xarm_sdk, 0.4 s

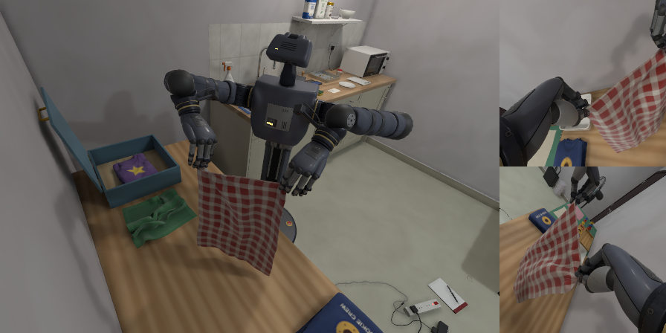R 664 -105 1272, 22 0 -98, 46 88 11, 0, tips 14 46 123, 22 51 126, 3 49 127, -12 47 122, -28 49 109. L 664 136 1273, 17 -25 -95, -95 21 -22, 0, tips 15 -43 124, 22 -51 126, 5 -46 125, -13 -46 122, -28 -49 109. Base. Camera 1136 158 1690, -76 -20 -62, -32 94 9
right.set_servo_cartesian([663.5, -105.1, 1271.9, 173.8, 11.2, 151.4])
right.set_gripper_position(0)
right.move_thumb(13.8, 45.7, 122.7)
right.move_index(21.8, 51.2, 125.9)
right.move_middle(2.9, 48.6, 126.5)
right.move_ring(-12.4, 47.1, 121.7)
right.move_little(-28.0, 48.5, 109.3)
left.set_servo_cartesian([663.6, 136.0, 1272.7, -167.0, -11.7, -105.3])
left.set_gripper_position(0)
left.move_thumb(14.6, -42.7, 123.9)
left.move_index(22.3, -51.2, 126.0)
left.move_middle(5.0, -46.4, 124.9)
left.move_ring(-12.7, -46.5, 121.8)
left.move_little(-27.8, -49.3, 109.3)
base.move(0.0, 0.0, 0.0)

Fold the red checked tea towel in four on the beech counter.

right.set_servo_cartesian([701.7, -112.2, 1261.3, 172.0, 14.8, 151.0])
right.move_thumb(21.4, 82.7, 98.4)
right.move_index(18.1, 24.4, 111.6)
right.move_middle(5.4, 33.9, 117.3)
right.move_ring(-12.4, 47.3, 121.7)
right.move_little(-27.7, 49.2, 109.3)
left.set_servo_cartesian([701.3, 130.5, 1260.8, -163.3, -10.9, -105.8])
left.set_gripper_position(5)
left.move_thumb(21.4, -83.8, 97.8)
left.move_index(18.1, -24.1, 111.2)
left.move_middle(5.0, -35.1, 118.2)
left.move_ring(-12.7, -47.2, 121.8)
left.move_little(-27.7, -49.6, 109.3)
